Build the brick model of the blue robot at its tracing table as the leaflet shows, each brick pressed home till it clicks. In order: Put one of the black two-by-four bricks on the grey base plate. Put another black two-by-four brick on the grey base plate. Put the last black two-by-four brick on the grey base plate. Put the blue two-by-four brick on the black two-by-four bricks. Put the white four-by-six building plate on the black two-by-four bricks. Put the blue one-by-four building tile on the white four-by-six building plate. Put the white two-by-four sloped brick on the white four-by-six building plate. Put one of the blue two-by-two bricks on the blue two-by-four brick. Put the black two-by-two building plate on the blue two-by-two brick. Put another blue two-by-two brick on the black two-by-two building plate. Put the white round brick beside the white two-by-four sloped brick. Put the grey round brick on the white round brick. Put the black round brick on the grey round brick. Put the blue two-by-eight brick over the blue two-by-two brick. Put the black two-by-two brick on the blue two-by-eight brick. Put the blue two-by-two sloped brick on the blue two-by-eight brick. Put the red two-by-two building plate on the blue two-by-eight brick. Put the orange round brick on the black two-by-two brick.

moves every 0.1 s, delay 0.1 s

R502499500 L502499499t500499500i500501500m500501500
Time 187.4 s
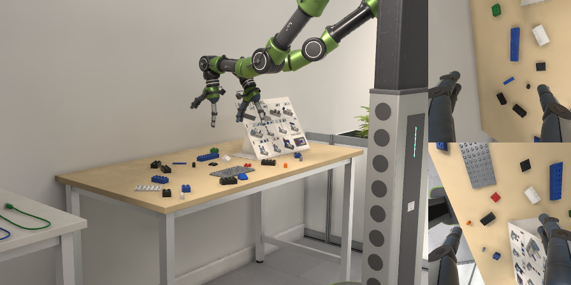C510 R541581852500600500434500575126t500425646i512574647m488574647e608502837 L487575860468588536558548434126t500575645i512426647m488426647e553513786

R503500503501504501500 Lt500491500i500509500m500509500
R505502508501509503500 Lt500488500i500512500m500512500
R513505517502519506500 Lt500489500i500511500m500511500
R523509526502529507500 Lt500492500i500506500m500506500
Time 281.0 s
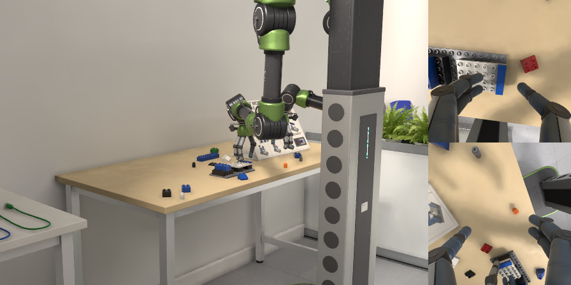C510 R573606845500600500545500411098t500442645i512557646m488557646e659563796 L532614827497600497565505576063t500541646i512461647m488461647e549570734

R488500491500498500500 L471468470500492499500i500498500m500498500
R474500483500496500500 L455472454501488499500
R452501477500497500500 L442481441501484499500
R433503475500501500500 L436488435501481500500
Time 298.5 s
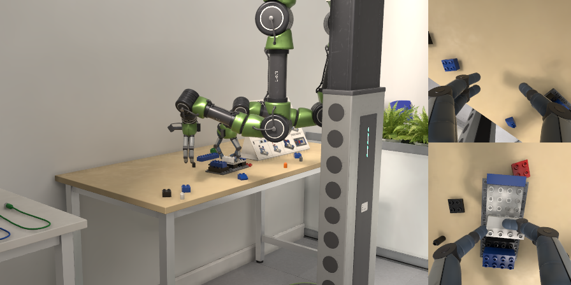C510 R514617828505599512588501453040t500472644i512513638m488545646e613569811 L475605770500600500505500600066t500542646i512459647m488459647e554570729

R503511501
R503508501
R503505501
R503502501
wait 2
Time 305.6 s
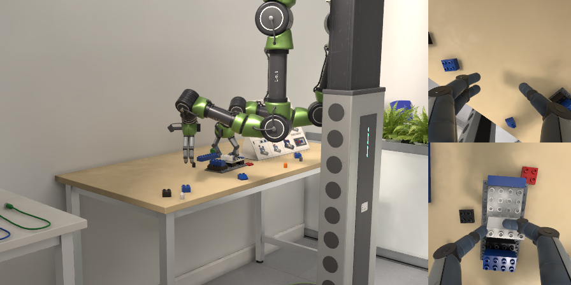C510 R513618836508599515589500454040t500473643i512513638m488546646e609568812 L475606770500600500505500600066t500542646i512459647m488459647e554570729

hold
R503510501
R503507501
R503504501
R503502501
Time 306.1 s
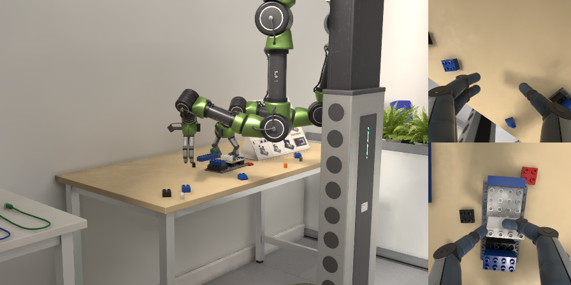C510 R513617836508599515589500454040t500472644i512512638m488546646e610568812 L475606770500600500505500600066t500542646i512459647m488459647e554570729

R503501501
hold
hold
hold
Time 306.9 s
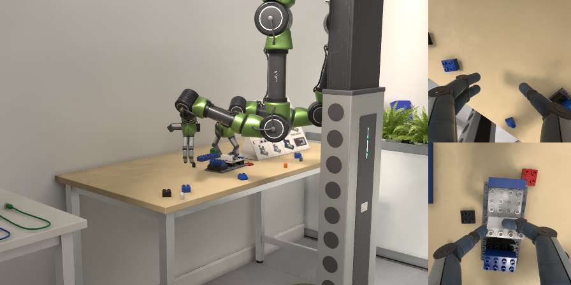C510 R513617837508598517589500454039t500472644i512512639m488546647e610568812 L475606770500600500505500600066t500542646i512459647m488459647e554570729

hold
hold
hold
R501504504501500500500
R501504505
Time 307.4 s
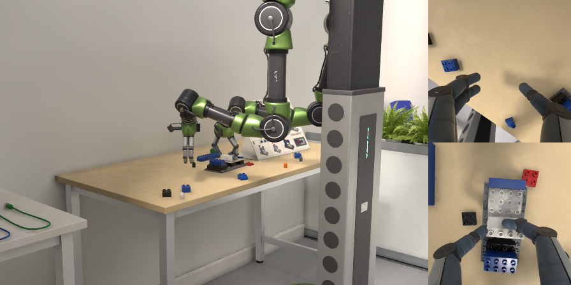C510 R512617838509598517589500454039t500472644i512512639m488546647e609568812 L475606770500600500505500600066t500542646i512459647m488459647e554570729

R501504505500499500500
R501504504500499500500
hold
hold
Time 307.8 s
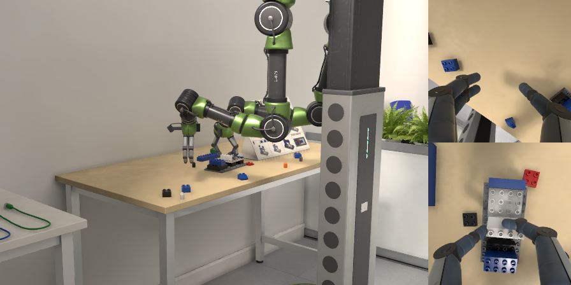C510 R512617839510598517589499455039t500472644i512512639m488546647e608568812 L474606770500600500505500600066t500542646i512459647m488459647e554570729

hold
R502503504
R501504505
R501504506
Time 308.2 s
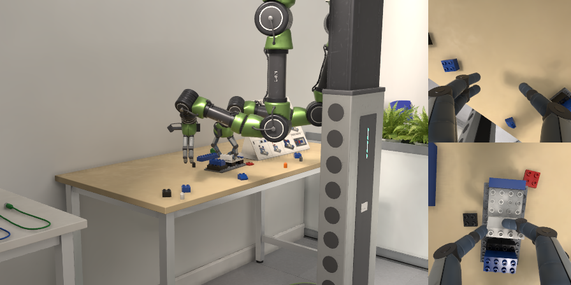C510 R512617839510598517589499455039t500472644i512512639m488546647e608568812 L475606770500600500505500600066t500542646i512459647m488459647e554570729

hold
hold
Ri500500502
R502504502501500500500
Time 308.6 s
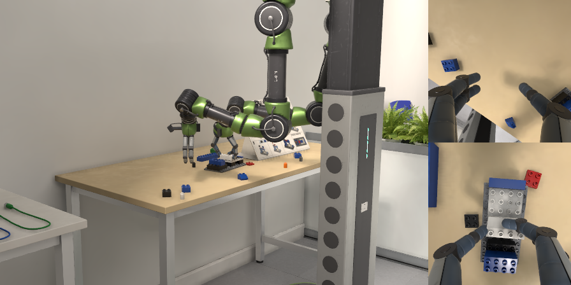C510 R512617840510598517589499455039t500472644i512512639m488546647e608568813 L475606770500600500505500600066t500542646i512459647m488459647e554570729

hold
hold
hold
R502503504
R501503505
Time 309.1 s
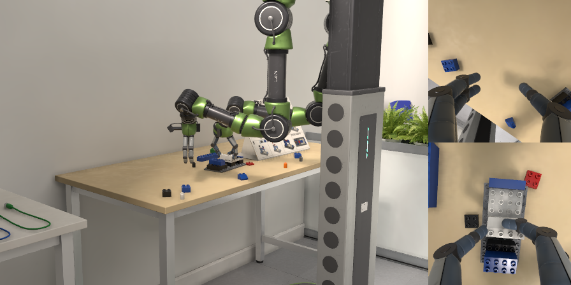C510 R512617840510598518589499455039t500472644i512512639m488546647e607568813 L475606770500600500505500600066t500542646i512459647m488459647e554570729

R501503505501500500500
R501503504
R501504504
R500505504
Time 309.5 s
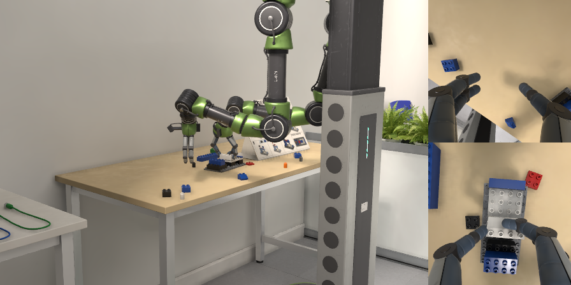C510 R511617841511598518589498455039t500472644i512512639m488546647e607568813 L474606770500600500505500600066t500542646i512459647m488459647e554570729

R500505503
R500506501
R501506500
R502506499
R503506499
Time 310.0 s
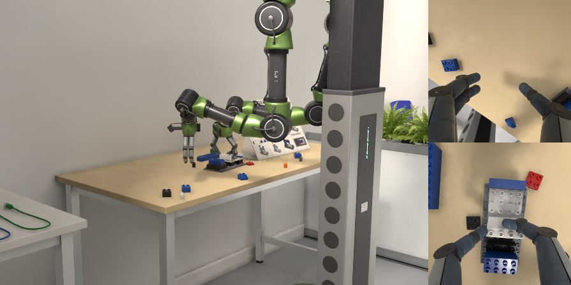C510 R511617841511598519589498455039t500473644i512512639m488546647e606568813 L475606770500600500506500600066t500542646i512459647m488459647e554570729

R504506499
hold
R505506500
R505506501
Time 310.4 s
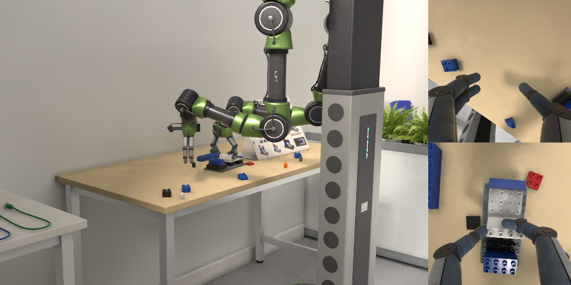C510 R511617841511598519590499456039t500472644i512512639m488546647e607568813 L474606770500600500505500600066t500542646i512459647m488459647e554570729

R505506502
R504506503
R503506503
R502506503i500499501
R502506502
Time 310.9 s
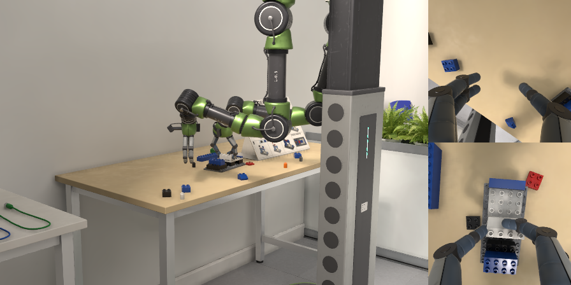C510 R511617841511598518590499455039t500472644i512512639m488546647e607568813 L474606770500600500505500600066t500542646i512459647m488459647e554570729

R502509501
R503512501499500500500
R503515501498501500500
R503518501497501499500i500501503
R503522501497501498500
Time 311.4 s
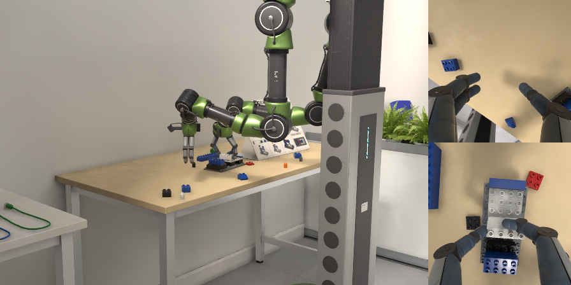C510 R511618841511598518589498455039t500473644i512512639m488546647e606568813 L475606770500600500506500600066t500542646i512459647m488459647e554570729

R504524501497501498500
R504525501
R504523501
R504518500501500500500
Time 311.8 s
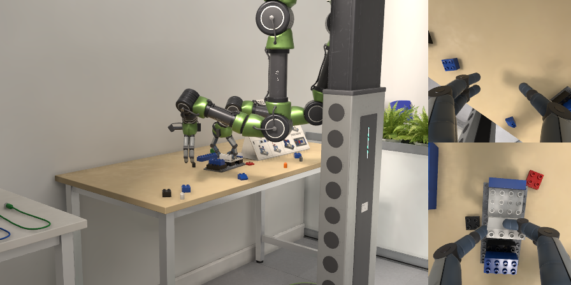C510 R511618842512598516589496455039t500474643i512513637m488547646e605567813 L475605770500600500506500600066t500542646i512459647m488459647e554570729

R504513500503500502500
R504512500
R504512500
R503512500501500501500
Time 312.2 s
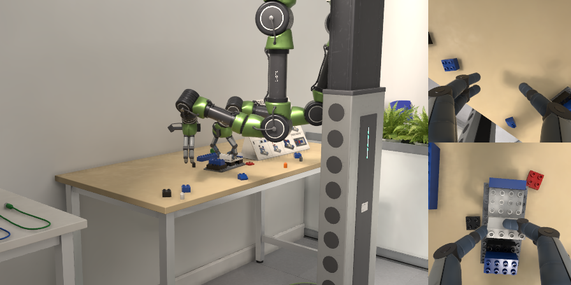C510 R511618841511598517589498455039t500474643i512513638m488547646e606568813 L475606770500600500505500600066t500542646i512459647m488459647e554570729

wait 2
R503509500
R503506500
R503503500
R503501500
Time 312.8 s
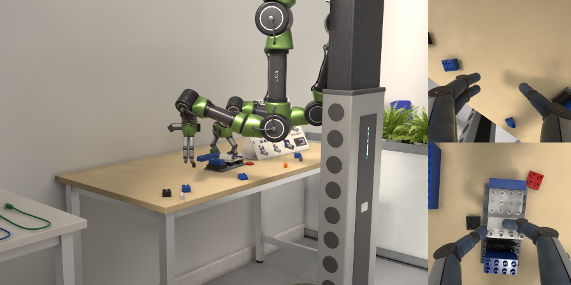C510 R511618841511598518589498455039t500473643i512513638m488546647e606568813 L475606770500600500505500600066t500542646i512459647m488459647e554570729

hold
R503501501
hold
hold
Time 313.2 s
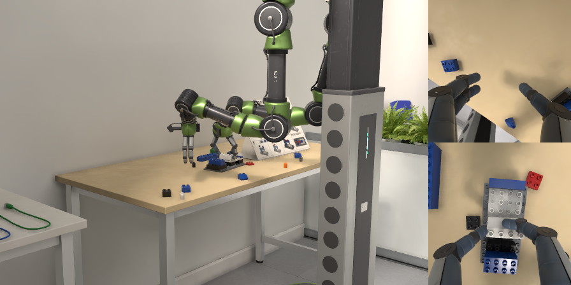C510 R511617841511598518589498455039t500473644i512512639m488546647e607568813 L474606770500600500505500600066t500542646i512459647m488459647e554570729

hold
Rt500522493i500509498
Ri500512500
Ri500519505
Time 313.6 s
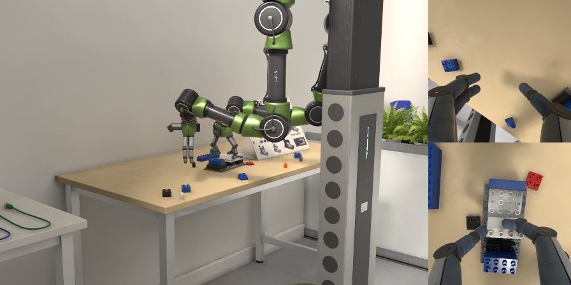C510 R511617841511598518589499455039t500473644i512512639m488546647e607568813 L474606770500600500505500600066t500542646i512459647m488459647e554570729

Rt500521494i500519505m500463493
R502501500i500519504
Ri500520503
Ri500520501
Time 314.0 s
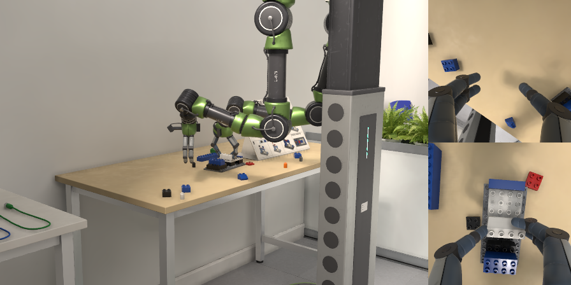C510 R512617841510598518589499455049t500473644i512533642m488546647e607568813 L475606770500600500505500600066t500542646i512459647m488459647e554570729

Rt500521493i500520500
Ri500514497
Ri500511497
Ri500504498
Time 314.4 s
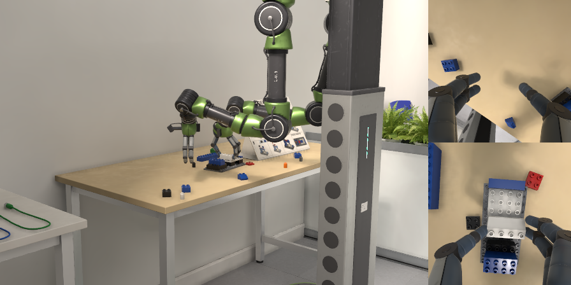C510 R512617841510598518589499455060t500473644i512554642m488546647e607568813 L474606770500600500505500600066t500542646i512459647m488459647e554570729

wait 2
Rt500511497m500481499
Rt500499500m500500501
Rt500498500i500502500m500501500
Rt500497500i500503500m500502500
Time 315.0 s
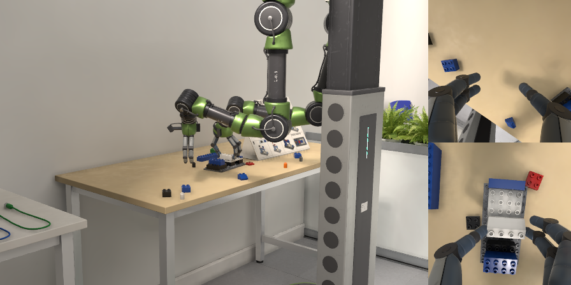C510 R512617841510598518589499455062t500472644i512557641m488547647e607568813 L474606770500600500505500600066t500542646i512459647m488459647e554570729

Rt500497500i500505500m500503500
Rt500488501i500506501m500508500
Rt500474501i500509503m500516499
Ri500505504m500512499
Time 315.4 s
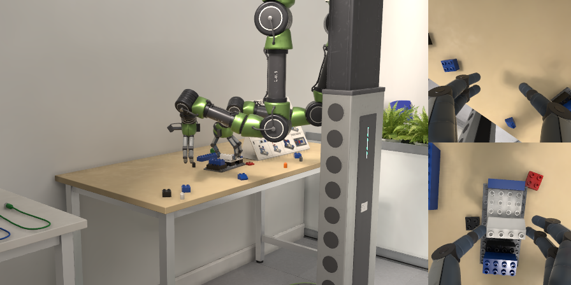C510 R512618841510598518589499455077t500464645i512562642m488553647e607568813 L474606770500600500505500600066t500542646i512459647m488459647e554570729

Ri500499504m500505499
Ri500493503m500497500
Rt500497500i500491502m500494500
Ri500492501m500495500
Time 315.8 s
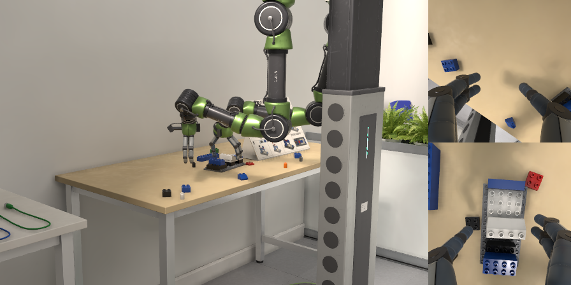C510 R512618841510598518589499455101t500444645i512564646m488561646e607568813 L474606770500600500505500600066t500542646i512459647m488459647e554570729

Rt500499500
hold
R501500500499501501500
R503500499496503503500i500499500
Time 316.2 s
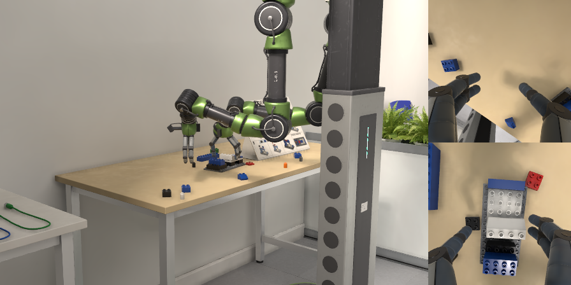C510 R512618841510598518589499455097t500443645i512557646m488557646e607568813 L474606770500600500505500600066t500542646i512459647m488459647e554570729

R504500499494506504500
R505500498493507505500
R505500498492508505500
R505500498492508505500
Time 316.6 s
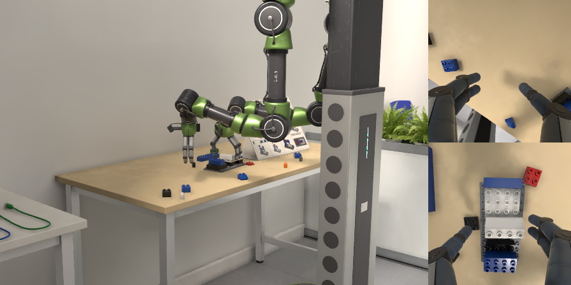C510 R513618841507599512587500450096t500443645i512556646m488557646e609568813 L474606770500600500505500600066t500542646i512459647m488459647e554570729

R505499498492508506500
R505500498492508506500
R504500498493507505500
R503500499
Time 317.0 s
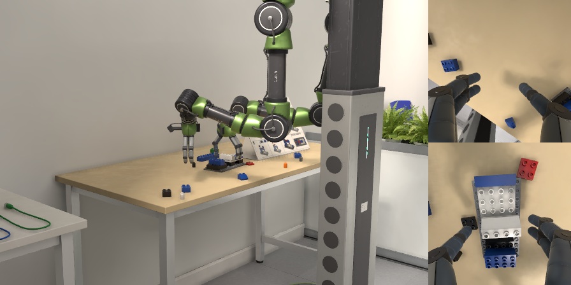C510 R514618840502600503582500443096t500443645i512556646m488557646e611569813 L474606770500600500505500600066t500542646i512459647m488459647e554570729

hold
hold
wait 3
R501499500500499500500t500505500i500495500m500494500
hold
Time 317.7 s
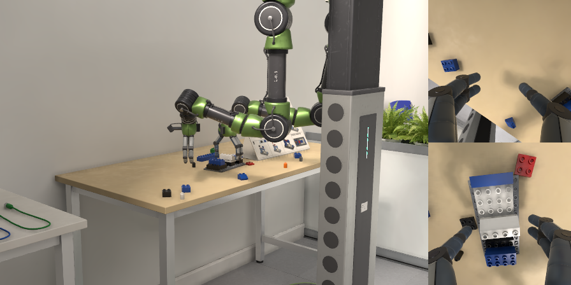C510 R514618840500600500580500441096t500443645i512556646m488557646e613569813 L474606770500600500505500600066t500542646i512459647m488459647e554570729

R501499500500498500500t500506500i500494500m500494500
Rt500505500i500494500m500494500
R502499499499498500500t500505500i500494500m500494500
Rt500505500i500495500m500494500
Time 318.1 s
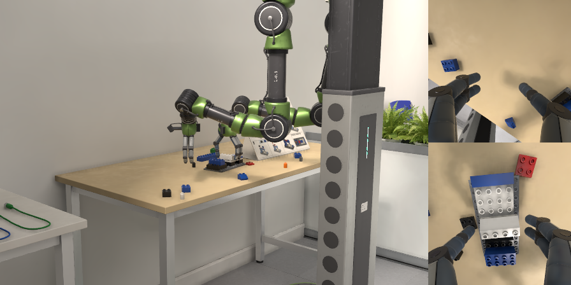C510 R514618840500600500581500442084t500449645i512550646m488550646e613569813 L474606770500600500505500600066t500542646i512459647m488459647e554570729

Rt500505500i500495500m500494500
Rt500505500i500495500m500495500
Rt500505500i500495500m500495500
Rt500505500i500495500m500495500
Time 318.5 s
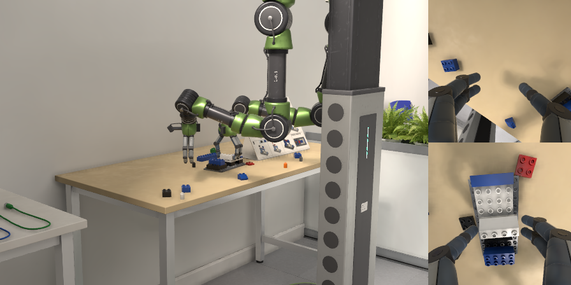C510 R514618840500600499582499443072t500455645i512544646m488543646e613569813 L475606770500600500505500600066t500542646i512459647m488459647e554570729

Rt500505500i500495500m500495500
Rt500505500i500495500m500495500
Rt500505500i500495500m500495500
Rt500500501i500495500m500500501
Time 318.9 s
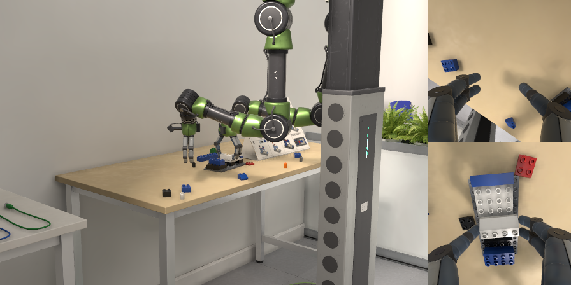C510 R514618840500600499582499443061t500460645i512539646m488538646e613569813 L474606770500600500505500600066t500542646i512459647m488459647e554570729

Rt500506500m500496500
Rt500519496i500487498m500486498
Rt500530491i500479496m500477495
Rt500531490i500476495m500475494
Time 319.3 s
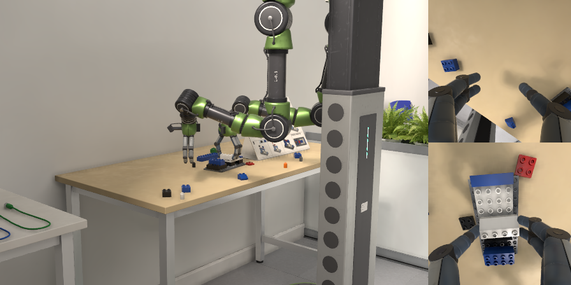C510 R514618840500600499582499443058t500463645i512538646m488538647e613569813 L474606770500600500505500600066t500542646i512459647m488459647e554570729

Rt500531490i500474494m500473493
Rt500530491
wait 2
R501498500
R500496501
R499495502500501500500
R497496504500502500500
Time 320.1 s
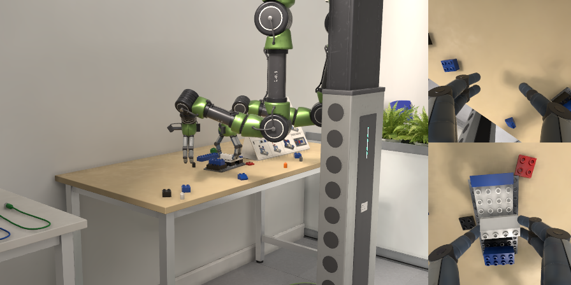C510 R514618840500600499582499443057t500463645i512538646m488537647e613569813 L474606770500600500505500600066t500542646i512459647m488459647e554570729

hold
hold
R500499501500501500500
hold
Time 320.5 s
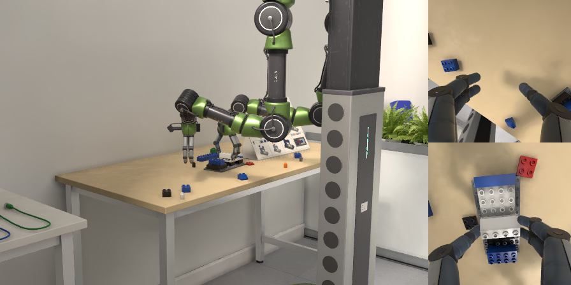C510 R513617841501600499581499441057t500463645i512538646m488537647e611569813 L474606770500600500505500600066t500542646i512459647m488459647e554570729

hold
hold
R501501500500500499500
R501503500
R501504500
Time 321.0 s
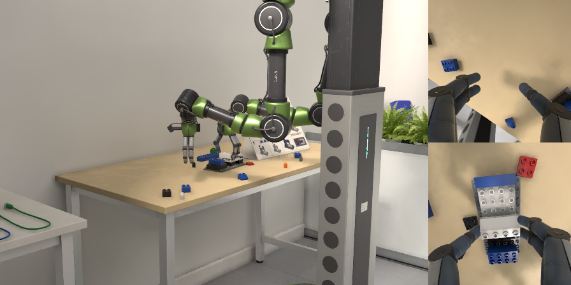C510 R513617841501600499581499441057t500463645i512538646m488537647e611569813 L475606770500600500505500600066t500542646i512459647m488459647e554570729

R501505500500500499500
R501506500499500499500
R501508500
R501510501498500499500
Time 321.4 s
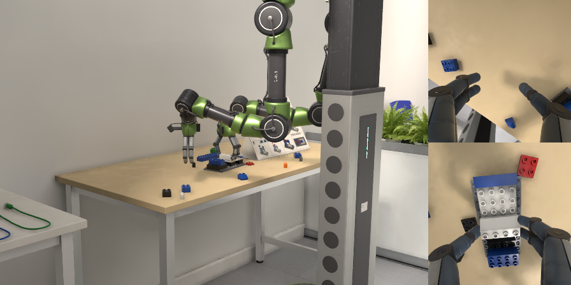C510 R513619841502600499581498441057t500463645i512538646m488538647e611569814 L475606770500600500505500600066t500542646i512459647m488459647e554570729

R502513501497500499500
R502516501496500499500
R503518501
R503516500497500499500m500473494
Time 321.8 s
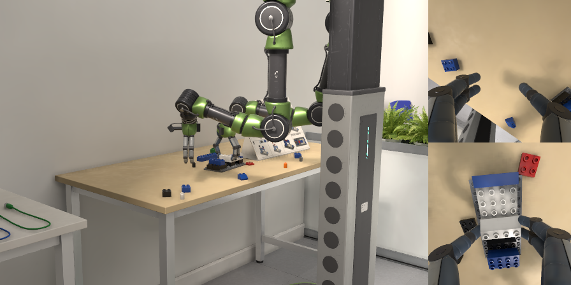C510 R513620841502600496581496441057t500465644i512539646m488539646e610568814 L475606770500600500505500600066t500542646i512459647m488459647e554570729

R503515499
R503509499501500499500
R503504499504500500500
R503503499
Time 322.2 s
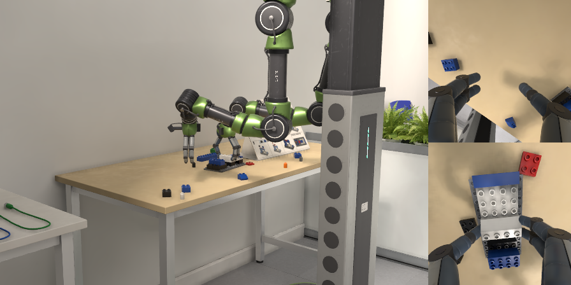C510 R513620841502600496581496441057t500465644i512539646m488539646e609568814 L475606770500600500505500600066t500542646i512459647m488459647e554570729

R502503499
hold
hold
hold
R502501499
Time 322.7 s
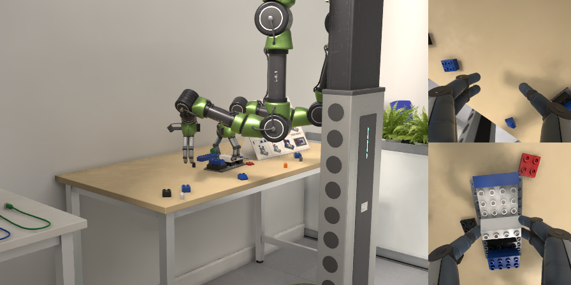C510 R513620841502600498581497441057t500465644i512539646m488539646e610568814 L475606770500600500505500600066t500542646i512459647m488459647e554570729

R502499499
R503499496
R504499491501501501500
R507499483501502501500
R509499474501503501500
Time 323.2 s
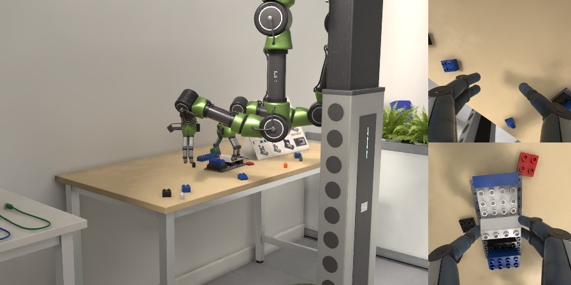C510 R513619840502600498580497441057t500464644i512538646m488538646e611569814 L474606771500600500505500600066t500542646i512459647m488459647e554570729

R511500466500503500500
R511500461500503500500
R512500459500503500500
R513500458500504500500
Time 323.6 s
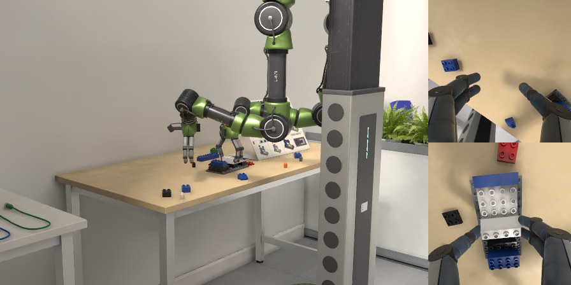C510 R516619828502600499578498438057t500464644i512538646m488538646e615569811 L475606770500600500505500600066t500542646i512459647m488459647e554570729

R512500460500504500500
R512500463
R509500471500503500500
R507500479
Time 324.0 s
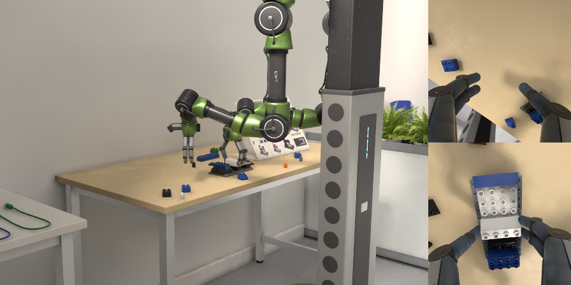C510 R519619818502600499576498435057t500464644i512539646m488538646e617569810 L475606770500600500505500600066t500542646i512459647m488459647e554570729

R504500487
hold
hold
hold
